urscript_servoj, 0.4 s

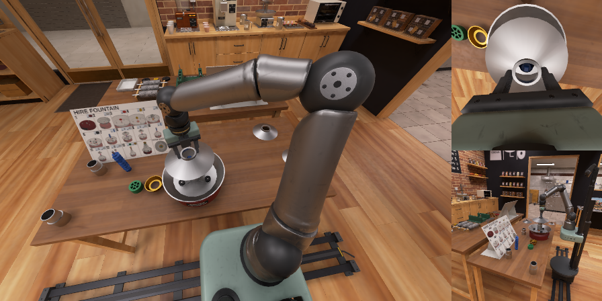R joints -146 -29 -95 113 -32 68 48, 391 224 255, 0 0 -100, 26 -97 0, 61. Torso joints 443. Base. Camera 8 138 709, 63 -10 -77, -16 -99 0
servoj([-2.5436, -0.5050, -1.6598, 1.9657, -0.5501, 1.1867, 0.8390])
rq_move(112)
set_torso([0.443])
set_base([0.000, 0.000, 0.0000])

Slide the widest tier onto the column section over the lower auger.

servoj([-2.6113, -0.5429, -1.7517, 2.0308, -0.6136, 1.0902, 0.8864])
rq_move(136)
